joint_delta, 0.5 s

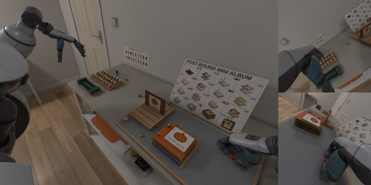R joints 114 62 -79 84 119 -69 -64, 781 -368 791, 1 4 -100, 21 98 4, 14, tips 24 34 133, 26 83 135, 9 55 93. L joints 10 77 71 125 89 -98 23, 490 527 1083, 0 0 -100, -100 0 0, 119, tips 21 14 152, 30 -130 154, 6 -130 154. Torso joints 266. Base. Camera 279 -374 1353, 53 65 -55, 76 -65 -3

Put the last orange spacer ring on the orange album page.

R500499500498500499499491t500505500i501491500m500500500 B500500500
